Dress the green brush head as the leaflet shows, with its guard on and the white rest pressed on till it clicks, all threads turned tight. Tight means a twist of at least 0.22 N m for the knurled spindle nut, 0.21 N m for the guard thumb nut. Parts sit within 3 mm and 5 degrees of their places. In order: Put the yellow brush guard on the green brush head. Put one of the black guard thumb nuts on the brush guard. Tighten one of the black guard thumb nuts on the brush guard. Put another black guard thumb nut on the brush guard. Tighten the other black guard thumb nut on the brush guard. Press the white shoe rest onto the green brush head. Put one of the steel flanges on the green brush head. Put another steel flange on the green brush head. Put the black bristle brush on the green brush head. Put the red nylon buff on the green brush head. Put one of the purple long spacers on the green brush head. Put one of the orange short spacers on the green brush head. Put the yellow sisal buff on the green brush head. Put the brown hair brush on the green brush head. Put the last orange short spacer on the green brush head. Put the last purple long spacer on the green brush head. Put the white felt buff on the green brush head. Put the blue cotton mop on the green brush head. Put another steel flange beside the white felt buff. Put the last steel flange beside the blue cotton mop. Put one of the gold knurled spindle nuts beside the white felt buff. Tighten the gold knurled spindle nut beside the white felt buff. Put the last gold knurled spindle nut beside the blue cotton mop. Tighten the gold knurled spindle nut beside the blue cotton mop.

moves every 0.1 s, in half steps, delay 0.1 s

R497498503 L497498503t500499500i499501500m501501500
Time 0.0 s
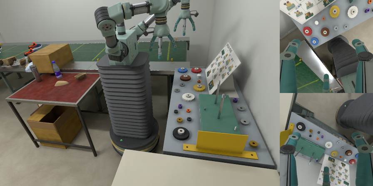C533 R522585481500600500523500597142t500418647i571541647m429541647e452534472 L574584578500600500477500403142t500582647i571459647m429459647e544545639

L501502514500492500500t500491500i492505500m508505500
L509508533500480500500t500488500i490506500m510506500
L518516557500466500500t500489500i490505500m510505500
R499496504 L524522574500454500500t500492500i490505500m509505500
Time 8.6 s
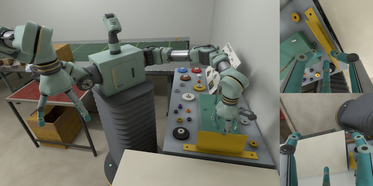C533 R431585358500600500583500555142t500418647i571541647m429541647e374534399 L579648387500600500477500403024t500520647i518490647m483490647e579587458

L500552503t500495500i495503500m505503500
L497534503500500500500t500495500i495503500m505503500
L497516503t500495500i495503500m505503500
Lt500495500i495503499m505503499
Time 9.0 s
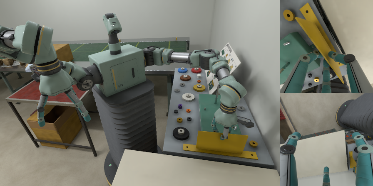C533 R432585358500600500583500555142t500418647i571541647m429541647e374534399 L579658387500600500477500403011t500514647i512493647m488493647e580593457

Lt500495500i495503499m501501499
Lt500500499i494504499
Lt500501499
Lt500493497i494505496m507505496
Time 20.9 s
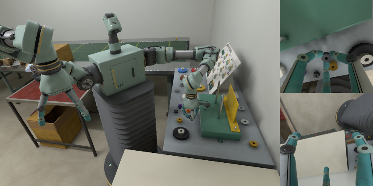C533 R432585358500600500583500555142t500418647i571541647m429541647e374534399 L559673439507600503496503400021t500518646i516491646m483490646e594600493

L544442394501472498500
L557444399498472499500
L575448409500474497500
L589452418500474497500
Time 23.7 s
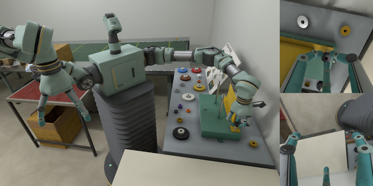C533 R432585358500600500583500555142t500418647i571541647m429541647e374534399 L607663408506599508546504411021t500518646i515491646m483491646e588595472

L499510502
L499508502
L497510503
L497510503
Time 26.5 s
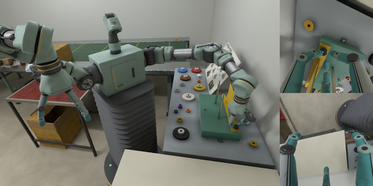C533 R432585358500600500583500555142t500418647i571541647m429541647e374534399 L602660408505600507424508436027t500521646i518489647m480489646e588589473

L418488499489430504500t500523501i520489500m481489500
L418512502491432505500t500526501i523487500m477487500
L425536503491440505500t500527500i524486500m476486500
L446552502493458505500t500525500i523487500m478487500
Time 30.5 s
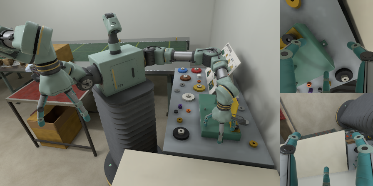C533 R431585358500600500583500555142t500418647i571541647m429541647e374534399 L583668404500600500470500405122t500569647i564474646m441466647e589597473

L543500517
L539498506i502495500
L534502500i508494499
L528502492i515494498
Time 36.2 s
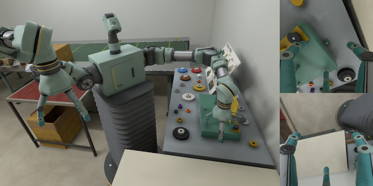C533 R431585358500600500583500555142t500418647i571541647m429541647e374534399 L585668406500600500469500405119t500569647i558469647m441466647e590596476

L536500501t500497500i501499499m503502500
L534496500t500488500i498505498m510506500
L532488503t500488500i498508498
L526478503t500490500i496510499m510506500
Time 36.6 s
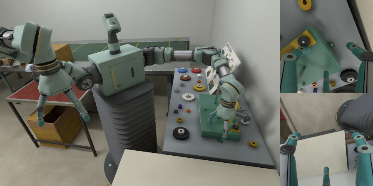C533 R431585358500600500583500555142t500418647i571541647m429541647e374534399 L590668407500600500470500405104t500565647i541468648m444468647e590596477

L517472504t500493500i493512500m510506500
L507478504t500494500i493511501m510506500
L502486501t500493500i492510501m510506500
Lt500492500i496504500m510506500
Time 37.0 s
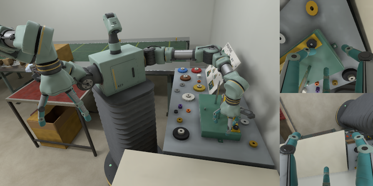C533 R432585358500600500583500555142t500418647i571541647m429541647e374534399 L594664408500600500470500405076t500553647i531480647m457475647e590594478

Lt500489500i495504500m510506500
Lt500488500m511506500
L499496502t500487500i497502500m511506500
L503488503500494500500t500487500m505503500
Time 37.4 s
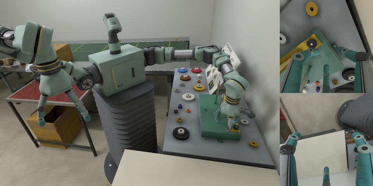C533 R432585358500600500583500555142t500418647i571541647m429541647e374534399 L594664408500600500470500405054t500540647i525486647m469482647e590594478

L509478502501486498500t500494500m505503500
L520474504503472497500t500494500
L529476503504458495500t500496498i494503498m506504498
L539480503505446494500t500497500i499500500m501501500
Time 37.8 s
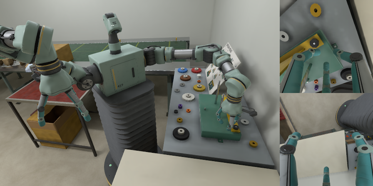C533 R432585358500600500583500555142t500418647i571541647m429541647e374534399 L596661408501600500477501403039t500529647i523487647m476486647e590592478

L543478504504440493500t500499500
L543484504504436493500
L539490503505436491500
L527514502504440493500i501500500
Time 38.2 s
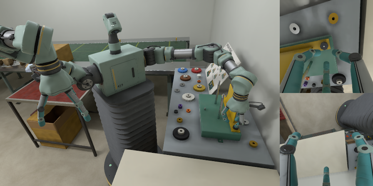C533 R432585358500600500583500555142t500418647i571541647m429541647e374534399 L603658408504600504512503401035t500526647i522487647m478487647e589591476

L514538501504448493500t500497500i498502500m503501500
L506552502502464494500t500489500i490506500m510506500
L500552503t500497499i495503498m505503498
L499534502501498498500t500498500i498501500m502501500
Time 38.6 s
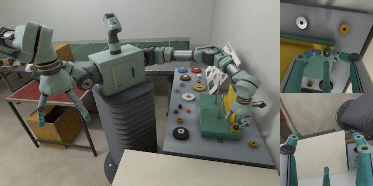C533 R432585358500600500583500555142t500418647i571541647m429541647e374534399 L607663408506600508543505410029t500522647i519489647m480489647e588594472

L497516503500510500500t500499500i498501500m501500500
L497506503502540504500t500492498i492504498m509505497
L497500503503572505500t500491496i489506495m510506495
L497500503506596508500t500491496i489507494m511506495
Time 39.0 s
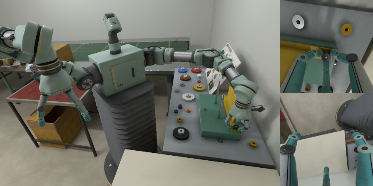C533 R432585358500600500583500555142t500418647i571541647m429541647e374534399 L607668408506599508539505408023t500520647i517490647m483490647e588597472

L497500503506606508500t500490496i488507494m512507494
L497498503508608509500i487507494m513507494
L497498503508608509500t500489496i486508493m514508493
L497498503508608509500t500488495i485509492m515508492
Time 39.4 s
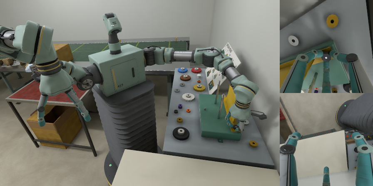C533 R432585358500600500583500555142t500418647i571541647m429541647e374534399 L607668408507599508479509403021t500519646i516491646m483491646e588595472

L499498504506606508500m516509491
L499498504505588507500t500487494i484511490m517510490
L499498504503562505500t500486494i483511490m518511490
L499498504502534504500t500485493i482511489m519511489
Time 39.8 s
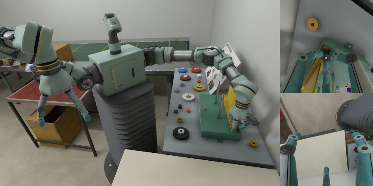C533 R432585358500600500583500555142t500418647i571541647m429541647e374534399 L607668408507599508425510434021t500519646i516491646m483491647e588593471

L499498504503516503500
Lm520511488
hold
L499498504500498500500
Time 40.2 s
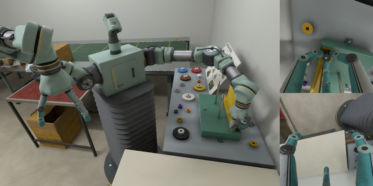C533 R432585358500600500583500555142t500418647i571541647m429541647e374534399 L607668408506599508415509448020t500518646i515491646m483491647e587593471

hold
hold
L499498504500492500500t500487494i484509492m517510490
L499498504500482497500t500495498i493504497m508504497
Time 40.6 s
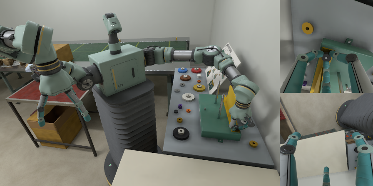C533 R432585358500600500583500555142t500418647i571541647m429541647e374534399 L607668408506600508416509447020t500518646i515491646m483490647e587593471

L499498504498450496500t500501500i500499500m499500500
L499498504495418493500t500502500i501499500m498499500
L499498504494396492500t500503500i502498500m497499500
L499498504492388491500t500504500i502498500m496499500
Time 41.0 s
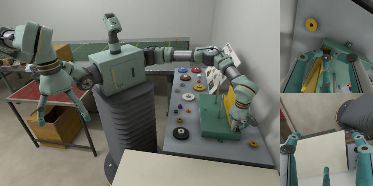C533 R431585358500600500583500555142t500418647i571541647m429541647e374534399 L607668408506599508432510428024t500520646i518491646m482489647e587594471

L497498503492386491500t500505500i503496500m496498500
L499498502492386491500i503497500e499518494
L499498502494388492500
L499498502494394492500t500496500i496502500m505503499
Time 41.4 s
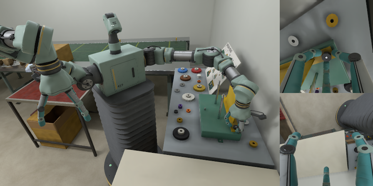C533 R432585358500600500583500555142t500418647i571541647m429541647e374534399 L607668409506600508494508401033t500525646i521488646m478488647e588595472

L499496502495422493500t500489500i491506500m510506499
L499496502497456495500t500497499i495503498m506503498
L499496502500488497500t500498500i498501500m499500500
L500498503502510501500t500495498i494503497m506504497
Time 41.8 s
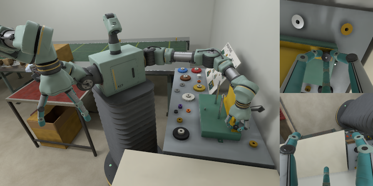C533 R432585358500600500583500555142t500418647i571541647m429541647e374534399 L607668408506599508544504410024t500520647i517490647m483489647e588597472

L499498502503544503500t500488496i487507494m513509494
L499498502505576507500t500484493i481511489m520513489
L499496502506600508500
L499496502506606508500m519511489
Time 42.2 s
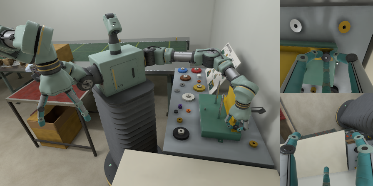C533 R432585358500600500583500555142t500418647i571541647m429541647e374534399 L607668408506599508524506403021t500518646i515490646m483491646e588597472

L497496503506608508500i484513490m520510489
L497496503508608509500
L497496503508608509500t500487494i487513492m519509490
L497496503508604509500t500486493i487515490m522509488
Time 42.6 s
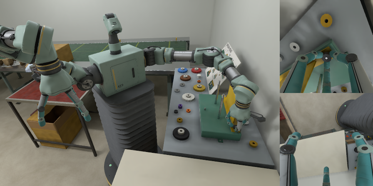C533 R432585358500600500583500555142t500418647i571541647m429541647e374534399 L607668408507599508460510409021t500518646i513489646m482492646e588595472

L496496505505584507500m522509488
L496496505503558505500m522508488
L496496505503530503500i488516491m523508488
hold
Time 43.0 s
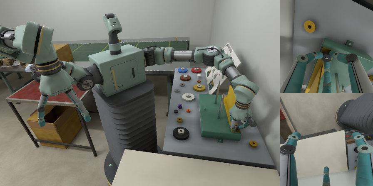C533 R432585358500600500583500555142t500418647i571541647m429541647e374534399 L607668408506600507419510442021t500518646i512488645m482492647e588593471

Li489518491m524506488
hold
hold
L496496505500496500500t500493497i493508496m512503495
L496496505498484499500t500499500i499500500m500501500
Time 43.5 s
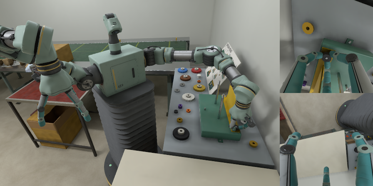C533 R432585358500600500583500555142t500418647i571541647m429541647e374534400 L607668408506599508416510446021t500518646i512488646m482493647e587593471

L496496505498452496500t500501500i501499500m499499500
L498496506495418493500t500503500i502499500m498499500
L499498504494396492500t500504499i503499499m497498499
L500498503494388492500t500505500i505499500m496497500
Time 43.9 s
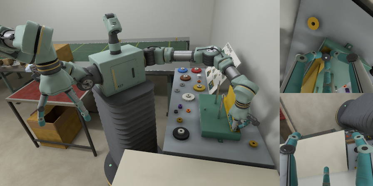C533 R432585358500600500583500555142t500418647i571541647m429541647e374534399 L607668408506599508438510422026t500521646i515486646m480491647e588594471

L499498502494388492500t500504500i507500500m498497500
L499498502492386491500m499497500
L499498502493386489500i503501501
L497498503494392492500t500497501i498503501m505501500
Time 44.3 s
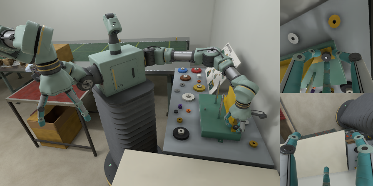C533 R432585358500600500583500555142t500418647i571541647m429541647e374534399 L607668408506600508503508400035t500525646i522486646m477488647e588595472

L497498503495422493500t500489501i491507501m511505500
L500498503498456496500t500491501i492505500m508504500e497512497
L500496503500488497500t500496498i493504497m507504497
L500500503502510501500t500492494i488507492m513510491
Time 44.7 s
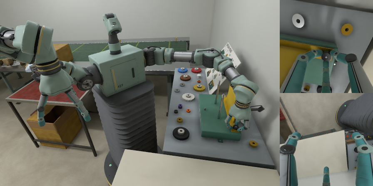C533 R431585358500600500583500555142t500418647i571541647m429541647e374534399 L607668408506599508545504411026t500520648i518490648m481488649e588597472

L500500503502546504500t500486492i481510488m520514487
L500498503503578505500
L500496503505600507500i483510490
L499496502506606508500t500489495i488510493m520506490
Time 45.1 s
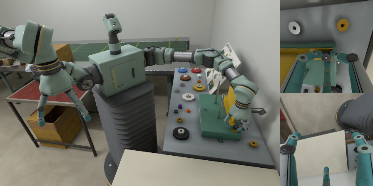C533 R432585358500600500583500555142t500418647i571541647m429541647e374534399 L607668408506600508516507402023t500519646i514488646m479493647e588597472

L499496502506608508500t500491496i493511495m520502492
L497496503506608508500t500490495i494515493m519499492
L497494503508608506500t500488495i494520492m522499491
L500496503508604506500i494523491m523498490
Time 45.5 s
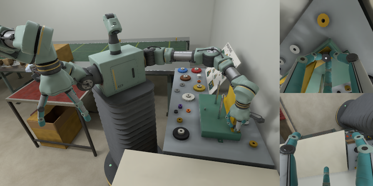C533 R432585358500600500583500555142t500418647i571541647m429541647e374534399 L607668408506600508453509412021t500519645i510484645m481496646e588595472

L499496502506584505500i495523492
L500496500503560505500t499488494i496525491m519498492
L501496498502534501500t499488494i496526491m518496493
Lt499488494m517494493
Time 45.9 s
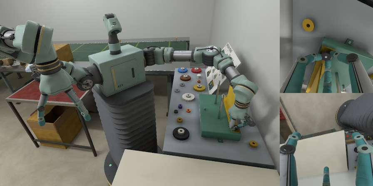C533 R432585358500600500583500555142t500418647i571541647m429541647e374534399 L607668409506600508418509443019t500519645i509484645m485497644e588594472

hold
Lt499487495m518493494
L500494497500502500500
hold
Lt499487494m519493493
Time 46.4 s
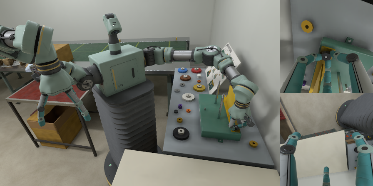C533 R432585358500600500583500555142t500418647i571541647m429541647e375534399 L607668409506599508416509446019t500519646i509484645m485497645e588594472

Lt499490495i495519493m513498494
L500494497500496497500t500497499i498506499m505499499
L500488497500492497500t500501500i501500500m499500500
L497472497500490500500t500502500i503500500m499498500
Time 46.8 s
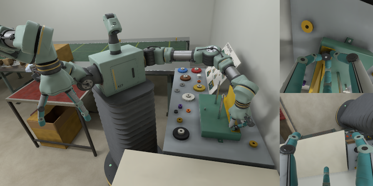C533 R432585358500600500583500555142t500418647i571541647m429541647e375534399 L607668409506599508417510445020t500520646i508483645m484497645e588594471

L490458500500490500500t500500499i501501500m501499500
L461452507498480499500t500501500i501501500m501499499
L429458517497468497500t500506501i508499501m494495501
L401464522497454497500t500509501i514499501m490491501
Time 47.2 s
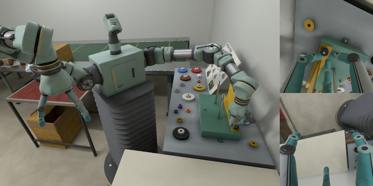C533 R432585358500600500583500555142t500418647i571541647m429541647e374534399 L603662409506599508422510438023t500521646i510483645m483496645e587590472

L386470525497446497500i513501501m491491501
L380474526497444497500t500504500i509501501
L379476524497444497500t500502500i505502500
L377480526497444497500i503501500m499498500
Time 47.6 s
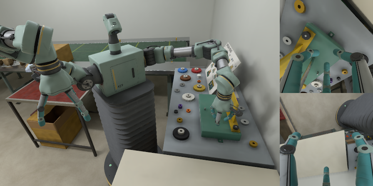C533 R431585358500600500583500555142t500418647i571541647m429541647e374534399 L584657413506600508446509417043t500530646i524484646m474486646e589587477

L377484526497444497500
L376492527497446497500e493516476
L377502526497448497500e491528467
L382510524498454499500e489528463
